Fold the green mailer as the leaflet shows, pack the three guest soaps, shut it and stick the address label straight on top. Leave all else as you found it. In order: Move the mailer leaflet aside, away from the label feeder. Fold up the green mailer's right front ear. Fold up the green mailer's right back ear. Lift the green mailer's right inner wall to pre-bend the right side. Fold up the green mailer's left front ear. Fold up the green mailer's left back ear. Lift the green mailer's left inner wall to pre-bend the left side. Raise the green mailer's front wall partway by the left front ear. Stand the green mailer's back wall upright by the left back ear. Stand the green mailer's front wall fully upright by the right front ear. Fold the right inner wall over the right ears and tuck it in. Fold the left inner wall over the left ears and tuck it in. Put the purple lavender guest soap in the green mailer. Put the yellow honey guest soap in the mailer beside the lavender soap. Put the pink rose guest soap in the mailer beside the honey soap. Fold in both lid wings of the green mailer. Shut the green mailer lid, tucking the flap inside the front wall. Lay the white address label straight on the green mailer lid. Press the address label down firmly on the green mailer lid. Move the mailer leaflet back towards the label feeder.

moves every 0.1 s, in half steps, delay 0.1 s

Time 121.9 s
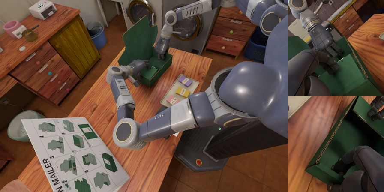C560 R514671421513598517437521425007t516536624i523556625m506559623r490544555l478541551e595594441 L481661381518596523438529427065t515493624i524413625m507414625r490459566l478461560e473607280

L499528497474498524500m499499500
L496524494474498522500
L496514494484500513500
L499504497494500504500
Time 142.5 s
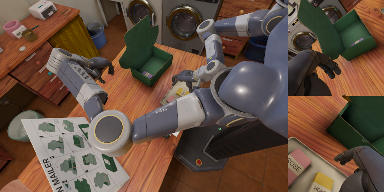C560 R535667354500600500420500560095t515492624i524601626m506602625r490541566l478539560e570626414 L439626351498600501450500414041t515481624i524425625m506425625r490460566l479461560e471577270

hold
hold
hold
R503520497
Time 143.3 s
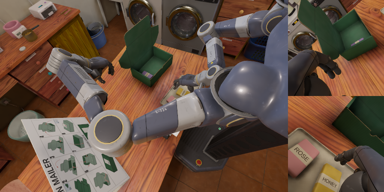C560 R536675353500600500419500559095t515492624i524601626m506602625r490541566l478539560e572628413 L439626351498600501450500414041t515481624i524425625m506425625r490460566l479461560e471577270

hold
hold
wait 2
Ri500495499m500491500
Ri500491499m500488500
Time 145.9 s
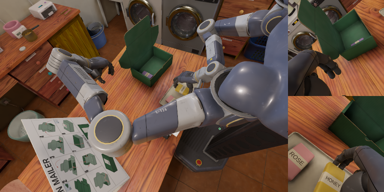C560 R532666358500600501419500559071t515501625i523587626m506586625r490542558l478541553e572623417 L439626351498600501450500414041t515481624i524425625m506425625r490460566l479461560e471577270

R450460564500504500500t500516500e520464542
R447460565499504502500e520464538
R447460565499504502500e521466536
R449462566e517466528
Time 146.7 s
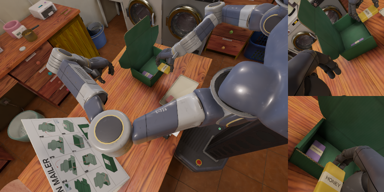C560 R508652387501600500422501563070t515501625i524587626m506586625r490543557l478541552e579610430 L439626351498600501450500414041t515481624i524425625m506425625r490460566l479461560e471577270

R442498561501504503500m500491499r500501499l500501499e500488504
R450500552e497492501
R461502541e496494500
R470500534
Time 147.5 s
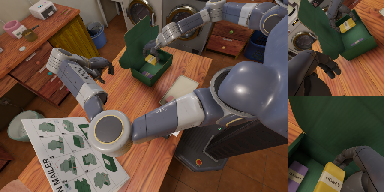C560 R493652402500600500423500564070t515501625i524587626m506586625r490544556l478542551e578607431 L439626351498600501450500414041t515481624i524425625m506425625r490460566l479461560e471577270

hold
R503524499
R503550499
R503566499e505526491
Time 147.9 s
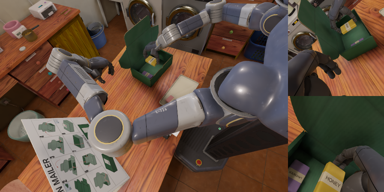C560 R493658401500600500423500564070t515501625i524587626m506586625r490544556l478542551e579610430 L439626351498600501450500414041t515481624i524425625m506425625r490460566l479461560e471577270

R501570498e504526489
R503566499e504528489
R503556499e504526489
R502542501e504520491
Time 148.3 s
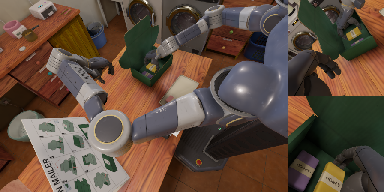C560 R493672401500600500423500564070t515501625i524587626m506586625r490544556l478542551e580616428 L439626351498600501450500414041t515481624i524425625m506425625r490460566l479461560e471577270

R502530501e500512494
R504516500
hold
hold
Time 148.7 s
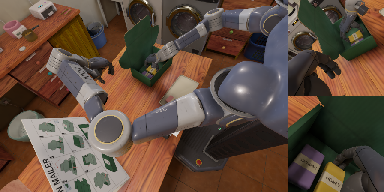C560 R493677401500600500423500564071t515501625i524587626m506587625r490544556l478542551e580618427 L439626351498600501450500414041t515481624i524425625m506425625r490460566l479461560e471577270

hold
Rt500508501i500496500m500496500
Rt500501500i500500501m500499500
Rt500499500i500502500m500501500
Rt500498500i500503500m500503500
Rt500497500i500504500m500504500
Rt500492499i500510500m500512500r500499502l500499501
Rt500492499i500511500m500513500r500498506l501498504
Rt500496500r500499504l500499503
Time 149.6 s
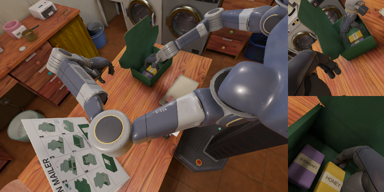C560 R493677401500600500423500564087t515494624i524596626m507596626r490543557l478542552e580618427 L439626351498600501450500414041t515481624i524425625m506425625r490460566l479461560e471577270

Ri500503499r500497504l501498505
Rr500499504l500500503
Rr500499504
Rl500500502
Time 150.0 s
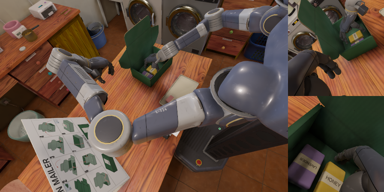C560 R493677401500600500423500564095t515492624i524601625m507602625r490540563l478540557e580618427 L439626351498600501450500414041t515481624i524425625m506425625r490460566l479461560e471577270

R502484501r500500502
R502460501
R503434499
R503416499l501499501e491462514
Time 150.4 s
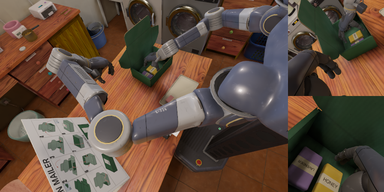C560 R493671401500600500423500564095t515492624i524602625m507602625r490540566l478540559e580615428 L439626351498600501450500414041t515481624i524425625m506425625r490460566l479461560e471577270

R509418486500502500500e486462510
R521432461e480474501
R531454435500504500500e474488490
R539472421500504500500e467498479
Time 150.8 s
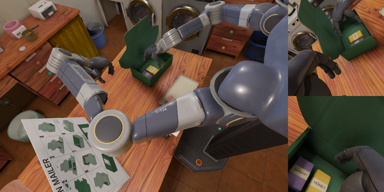C560 R496655396500600500424499565095t515492624i524602625m507602625r490540566l479539560e576609429 L439626351498600501450500414041t515481624i524425625m506425625r490460566l479461560e471577270

R541482415500506500500e463504473
R542486413498506499500e459508467
R542494413499506497500e456510459
R541506415501504498500e456516453
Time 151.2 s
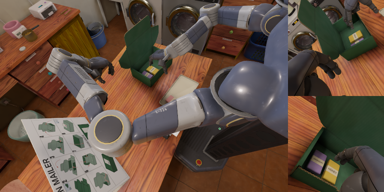C560 R504651377500600500427500568095t515492624i524602625m507602625r490540566l479539560e567610421 L439626351498600501450500414041t515481624i524425625m506425625r490460566l479461560e471577270

R540520417500504500500e461522451
R539534421500506500500e467528447
R538540423e473532442
R537542424500504500500e477532442
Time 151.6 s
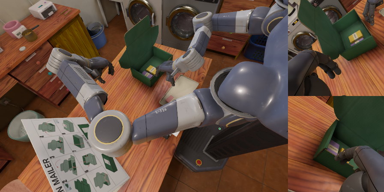C560 R512656359500600500430500571095t515492624i524602625m507602625r490540566l479539560e559616409 L439626351498600501450500414041t515481624i524425625m506425625r490460566l479461560e471577270

R535540430500504500500e479530443
R532536437500504500500e484526447
R526530448498504499500e489522455
R521522461
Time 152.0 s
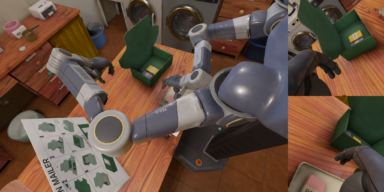C560 R519665344500600501432500573095t515492624i524602625m507602625r490540566l479539560e555622398 L439626351498600501450500414041t515481624i524425625m506425625r490460566l479461560e471577270

R514514475500502500500
R508504490
hold
hold
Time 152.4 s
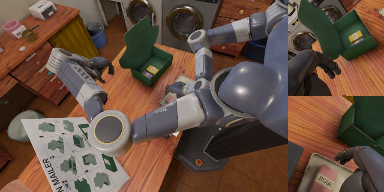C560 R521668339500600500433500574095t515492624i524602625m507602625r490540566l479539560e555624394 L439626351498600501450500414041t515481624i524425625m506425625r490460566l479461560e471577270

hold
hold
R497518503
R492536505
R493540506
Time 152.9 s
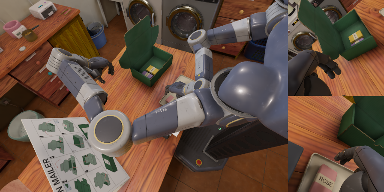C560 R520670340500600500433500574095t515492624i524602625m507602625r490540566l479539560e556625395 L439626351498600501450500414041t515481624i524425625m506425625r490460566l479461560e471577270

R501534503
R504520501
hold
hold
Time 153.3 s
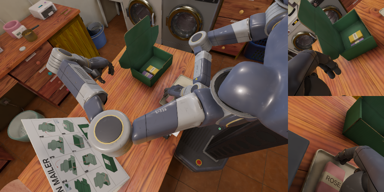C560 R520676340500600500433500574095t515492624i524602625m507602625r490540566l479539560e557627395 L439626351498600501450500414041t515481624i524425625m506425625r490460566l479461560e471577270

Ri499501500
Rt500505500i499495500m500496500
Rt500512500i499487500m500488500
Rt500512500i500487500
R503500499t500511500i500487500m500488500
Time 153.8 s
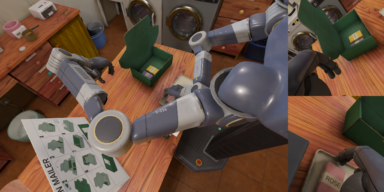C560 R520676340500600500433500574079t515500625i523593625m507595625r490540566l479539560e558627395 L439626351498600501450500414041t515481624i524425625m506425625r490460566l479461560e471577270

Rt500501500i500499500m500494500
Rt501506501i500497501m500499500r500500499
Rt501515500i500494500m500497499r500500497l500500498
Rt501521499i499491500m500495499l501500497
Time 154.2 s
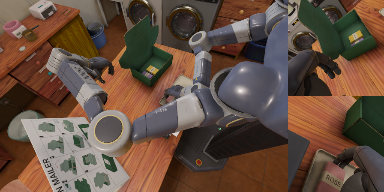C560 R520676340500600500433500574072t515503625i524589626m507590626r490540566l479539559e557627395 L439626351498600501450500414041t515481624i524425625m506425625r490460566l479461560e471577270

Rt500519499m500493499r500500497
Ri499489500m500491499r500500497l501501497
Rr500500497
Rt501517499r500500497l500500498
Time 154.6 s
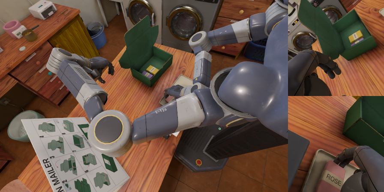C560 R520676340500600500433500574070t515505625i524590625m507590625r490540562l479539556e557627395 L439626351498600501450500414041t515481624i524425625m506425625r490460566l479461560e471577270

Rr500500497l500500498
hold
R502496501t501518499r499501497l500501498e495492502
R502480501
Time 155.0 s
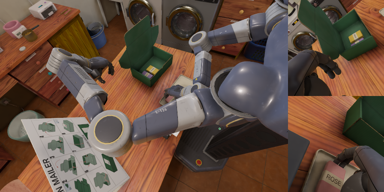C560 R520676340500600500433500574070t515505624i524589625m507590625r491540559l479540553e557626395 L439626351498600501450500414041t515481624i524425625m506425625r490460566l479461560e471577270

R502462505
R499452530500498500500r500501499l500501499
R497450559500496500500
R495454581500494500500e526470576
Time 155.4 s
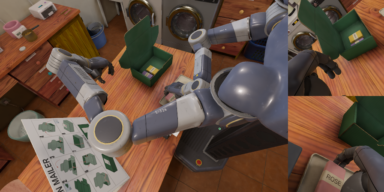C560 R519668345500600500432500573070t515505624i524589625m507590625r490541557l478541552e558623402 L439626351498600501450500414041t515481624i524425625m506425625r490460566l479461560e471577270

R493462591500494500500t502518499r500502499e538466585
R493464596500494500500e548468582
R493464596500494500500e555468579
R493464596500496500500e560466572
